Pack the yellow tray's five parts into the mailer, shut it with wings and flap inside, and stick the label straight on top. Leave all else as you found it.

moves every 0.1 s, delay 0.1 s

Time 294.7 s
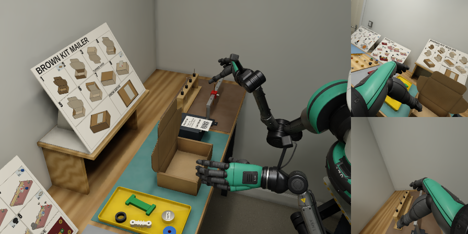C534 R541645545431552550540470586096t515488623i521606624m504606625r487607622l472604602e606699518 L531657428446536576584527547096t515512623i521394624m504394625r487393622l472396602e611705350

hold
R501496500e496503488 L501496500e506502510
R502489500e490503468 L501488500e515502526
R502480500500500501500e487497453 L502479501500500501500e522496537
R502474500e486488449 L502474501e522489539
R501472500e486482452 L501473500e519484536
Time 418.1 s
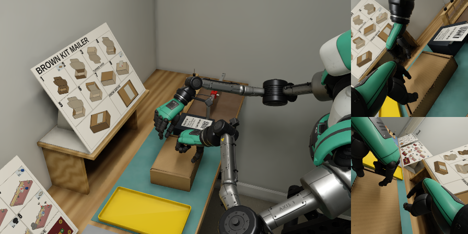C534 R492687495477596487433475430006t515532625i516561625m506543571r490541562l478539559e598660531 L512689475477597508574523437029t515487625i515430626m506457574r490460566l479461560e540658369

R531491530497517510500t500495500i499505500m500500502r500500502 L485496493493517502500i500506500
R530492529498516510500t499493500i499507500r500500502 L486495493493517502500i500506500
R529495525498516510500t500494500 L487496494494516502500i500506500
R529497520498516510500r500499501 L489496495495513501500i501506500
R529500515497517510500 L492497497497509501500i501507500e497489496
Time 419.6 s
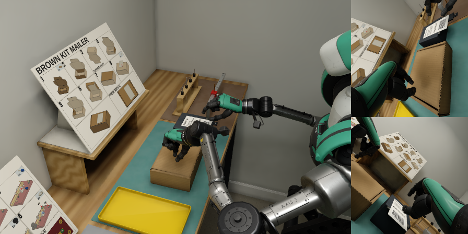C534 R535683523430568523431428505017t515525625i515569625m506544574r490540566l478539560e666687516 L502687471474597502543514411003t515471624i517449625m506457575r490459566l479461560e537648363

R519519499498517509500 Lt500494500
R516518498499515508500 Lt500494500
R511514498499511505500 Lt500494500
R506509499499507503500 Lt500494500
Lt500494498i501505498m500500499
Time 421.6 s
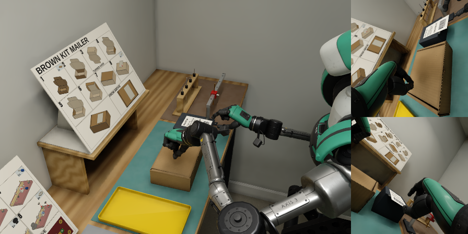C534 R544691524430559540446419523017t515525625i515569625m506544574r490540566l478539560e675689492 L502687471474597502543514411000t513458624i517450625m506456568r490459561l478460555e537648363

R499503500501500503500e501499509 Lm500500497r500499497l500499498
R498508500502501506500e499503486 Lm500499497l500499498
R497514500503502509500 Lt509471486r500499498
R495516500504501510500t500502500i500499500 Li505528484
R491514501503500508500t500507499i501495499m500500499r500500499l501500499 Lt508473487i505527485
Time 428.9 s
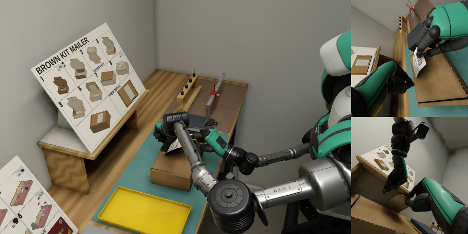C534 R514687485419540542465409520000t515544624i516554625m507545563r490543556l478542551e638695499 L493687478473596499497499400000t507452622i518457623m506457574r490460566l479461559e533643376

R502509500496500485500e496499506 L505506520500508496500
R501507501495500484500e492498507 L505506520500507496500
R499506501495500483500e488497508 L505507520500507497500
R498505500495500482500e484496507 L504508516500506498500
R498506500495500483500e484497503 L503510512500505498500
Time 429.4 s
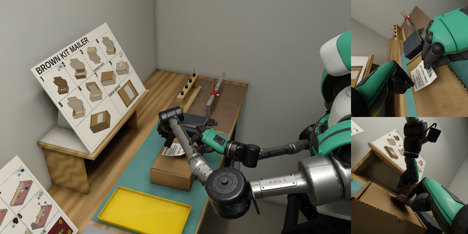C534 R516693485433565537442424528000t515544624i516554625m507545563r490543556l478542551e635694503 L496690489479598502484499401000t507452622i518457623m506457574r490460566l479461559e532644387

R498505500496500485500e484496504 L502512506
R498504500497500489500e485495507 L501513502
R498502500498500493500e489496507 L500510500
L500507500
hold
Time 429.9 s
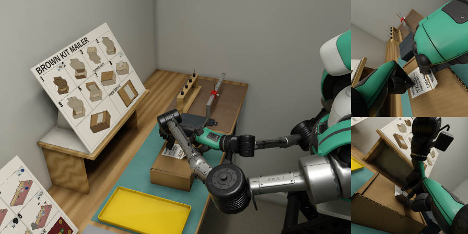C534 R515696485449580533427440532000t515544624i516554625m507545563r490543556l478542551e628692506 L497696492481598503480499402000t507452622i518457623m506457574r490460566l479461559e534647392

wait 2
L500502500
L500504500
L500506499
L500507499
L500508499
hold
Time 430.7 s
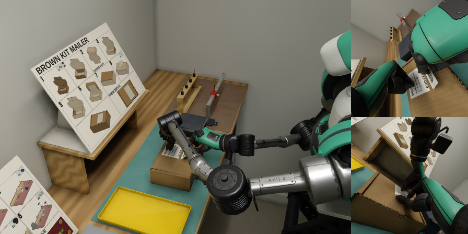C534 R515696485450580533426441533000t515544624i516554625m507545563r490543556l478542551e627692506 L497697492481598504480500402000t507452622i518458622m506457574r490460566l479461559e534647392

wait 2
Rt502507498i501493498 L500509499
Rt500501500i500499500
Rt500499500i500501500 L500510498
Rt500499500i500502500
Rt501498500i500502500
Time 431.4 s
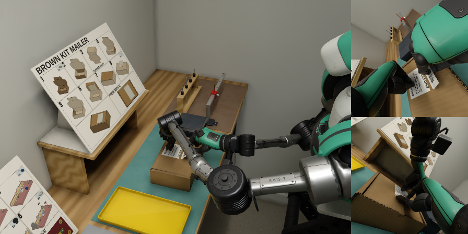C534 R515696485450580533426441533000t515542624i516555625m507545563r490543556l478542551e627692506 L497697492480598504480500402000t507453622i518459622m506457574r490460566l479461559e534647392

Rt500497500i499503500
Rt500492500i499504500m500500502r500499502l500499501
Rt501491500m500500504r500498506l501498505
R499500500t501492499m500499504r500499504l500499503
Rt501494499m500499507r500497504l501499505
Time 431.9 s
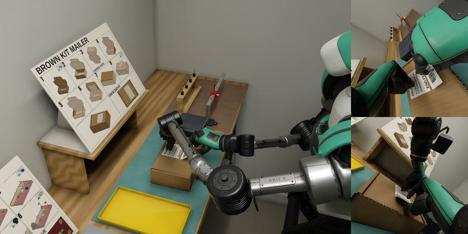C534 R515696485450581533426441533004t515534624i516560625m507545566r490541560l478540554e627692506 L497697492481598504480500402000t507453622i518459622m506457574r490460566l479461559e534647392

R500499499t501496500m500500504r500498504l501499504
R500498497m500501504
Rt501499501m500500502r500500502l500500502
R500499497t501501500r500500502l500500501
R500500500t500503500m500500502r500501501
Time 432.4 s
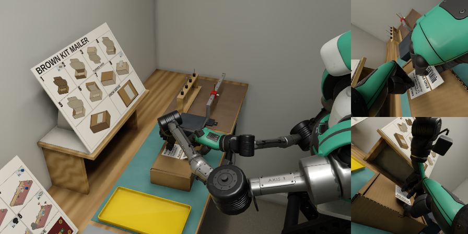C534 R515696484450580533426441533008t516529624i516560625m507544572r490539565l479539559e627692505 L497697492480598504480500402000t507453622i518459622m506457574r490460566l479461559e534647392

R500500502t499503500r500501501
R500500504t499503500m499500501
R501500504
Rt500501500
R499500500
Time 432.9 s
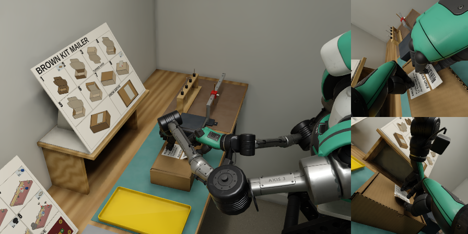C534 R516695485450581532426441533004t515533624i516560625m506544574r490540566l479539559e628692506 L497697492480598504480500402000t507453622i518459622m506457574r490460566l479461559e534647392

R498500498
hold
hold
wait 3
R498501501
hold
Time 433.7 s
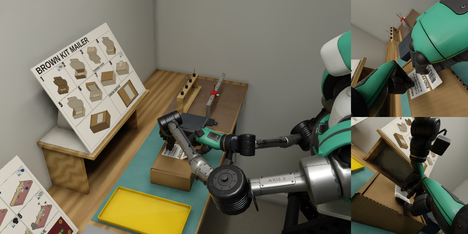C534 R516695485450580533426441533004t515533624i516560625m506544574r490540566l479539559e628692506 L497697492480598504480500402000t507453622i518459622m506457574r490460566l479461559e534647392

hold
hold
R502499500t500498500i500502500
R504497500
R508494500
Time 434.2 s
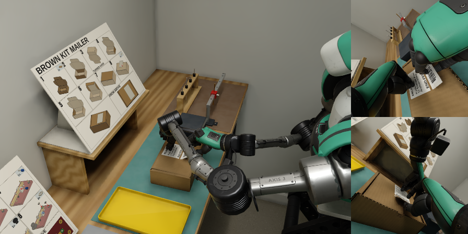C534 R516695485450580532426441533005t515532624i516561625m506544574r490540566l479539559e628692506 L497697492480598504480500402000t507453622i518459622m506457574r490460566l479461559e534647392

R512491500500500500500t500497500i499504500
R517489503501500502500t500494500i499507500
R520488508501500504500t500498500i499503500
R522488518502498507500t501494500i500506500
R522488528503497509500t500490500i500510500e532490535
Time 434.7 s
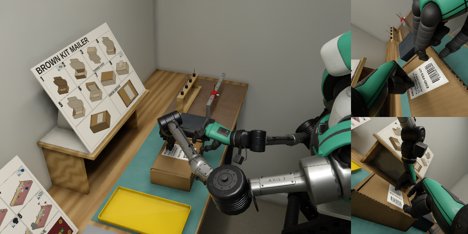C534 R524689486447578533428438532012t515528624i515566625m506544574r490540566l479539559e633692508 L497697492481598504480500402000t507453622i518459622m506457574r490460566l479461559e534647392

R520490538504495511500i500510500
R517492543504493512500t500494500
R515493545505492513500
R514493543504492512500
R511496533503493509500e528470531
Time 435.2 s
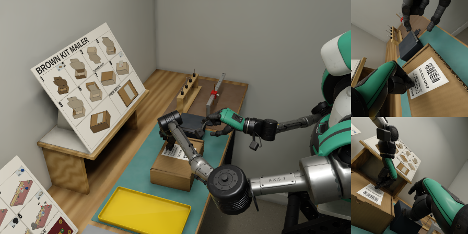C534 R534684506429563531440422519028t515518624i515576625m506544574r490540566l479539559e653683529 L497697492480598504480500402000t507453622i518459622m506457574r490460566l479461559e534647392

R506497522502496506500e517478520
R502499511502498503500e507490509
Re503497502
hold
hold
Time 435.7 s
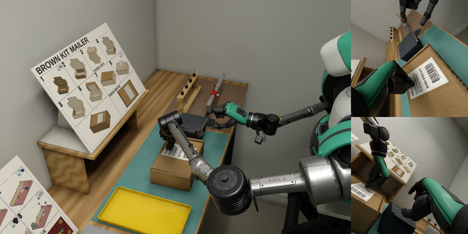C534 R536682514422556529445417513028t515517624i515576625m506544574r490540566l479539559e662673538 L497697492480598504480500402000t507453622i518459622m506457574r490460566l479461559e534647392

hold
L502511498
L504511497
L509511496
L514511495
L517511494
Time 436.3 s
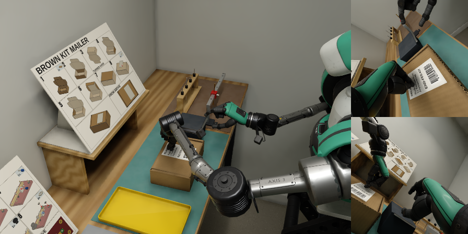C534 R536682514422556529445417513028t515517624i515576625m506544574r490540566l479539559e662673538 L498697492480598504480500402000t507453622i518458622m506457574r490460566l479461559e534648391

L517510494
L517510494
L517510494t508504502
L516510494
L517510494
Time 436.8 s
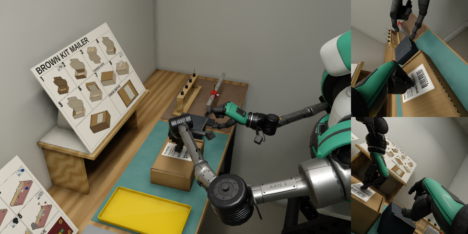C534 R536682514422556529445417513028t515517624i515576625m506544574r490540566l479539559e662673538 L506697490480598504480500402000t507453622i518458622m506457574r490460566l479461559e534649385

L517510494
L517510494
L516510494
L516510494498500499500
L513510495
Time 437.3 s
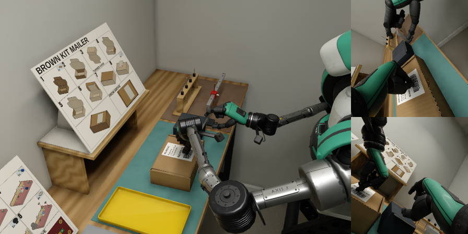C534 R536682514422556529445417513028t515517624i515576625m506544574r490540566l479539559e662673538 L513697487480598504480500402000t507453622i518458622m506457574r490460566l479461559e534650381

L510510496
hold
L504510498
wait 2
L501500499
L501499496
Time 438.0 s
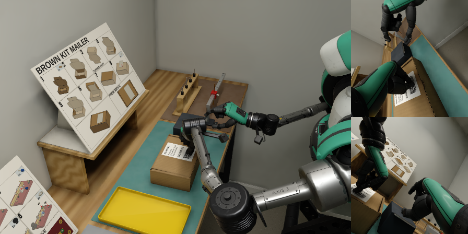C534 R536682514422556529445417513028t515517624i515576625m506544574r490540566l479539559e662673538 L516697486480598504480499402000t507453622i518458622m506457574r490460566l479461559e535650380

L497490492t508509502i498487503
L492479486t507516502i498486502
L485470478t506521502i497476503
L480469470t505525503i497473503
L477469467t504522501i498474501
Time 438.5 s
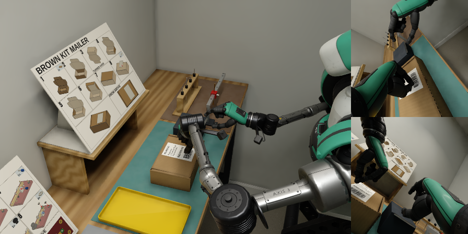C534 R536682514422556529445417513028t515517624i515576625m506544574r490540566l479539559e662673538 L513690481481598503480499402000t510464623i517448624m506457574r490460566l479461559e534647375

L478471468t502514500i499484500
L482477475t502507500
L488484483i500497500
L494492492
hold
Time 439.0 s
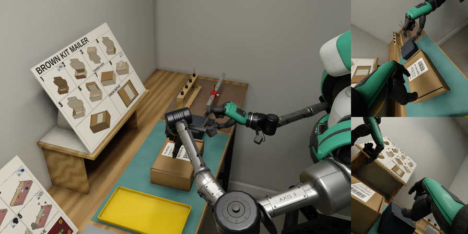C534 R536682514422556529445417513028t515517624i515576625m506544574r490540566l479539559e662673538 L503678468481598503480499402032t515486624i515421626m506457574r490460566l479461559e534642366

L500500500
hold
hold
hold
hold
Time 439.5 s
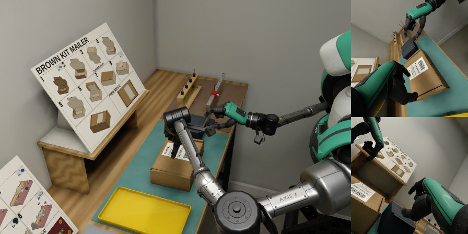C534 R536682514422556529445417513028t515517624i515576625m506544574r490540566l479539559e662673538 L502677466481598502480498402032t515486624i515421625m506457574r490460566l479461559e534641365

L500500500
hold
hold
hold
hold
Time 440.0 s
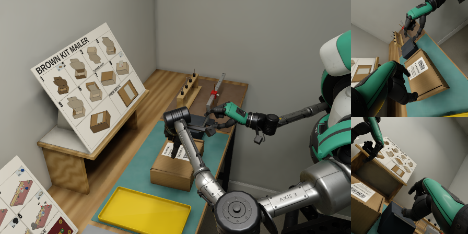C534 R536682514422556529445417513028t515517624i515576625m506544574r490540566l479539559e662673538 L502677466481598502480498402032t515486624i515421625m506457574r490460566l479461559e534641365

done
